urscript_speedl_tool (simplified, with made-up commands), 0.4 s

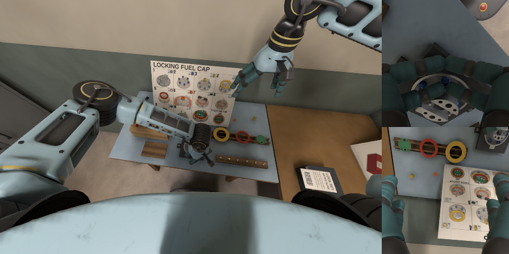R 204 298 308, 0 100 0, -100 0 0, 112, tips 19 -66 131, 19 66 131, -19 66 131, -19 -66 131. L 33 615 192, 0 100 0, -84 0 -55, 0, tips 19 6 109, 19 -7 109, -19 -8 109, -19 9 110. Base. Head 0 60. Camera 635, 0 87 50, 100 0 0

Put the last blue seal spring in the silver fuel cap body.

right: speedl(in_tool([-0.017, -0.037, 0.061, 0.00, 0.00, -0.35]), a=5)
right: rq_move(46)
right: set_thumb([0.000, 0.030, 0.000])
right: set_index([0.000, -0.030, 0.000])
right: set_middle([0.000, -0.030, 0.000])
right: set_ring([0.000, 0.030, 0.000])
left: speedl(in_tool([0.000, 0.001, 0.006, 0.00, 0.00, 0.00]), a=5)
left: rq_move(243)
left: set_thumb([0.000, 0.020, 0.002])
left: set_index([0.000, -0.019, 0.003])
left: set_middle([0.000, -0.017, 0.002])
left: set_ring([0.000, 0.017, 0.003])
set_base([0.000, 0.000, 0.000])
set_head([0.00, 0.00])
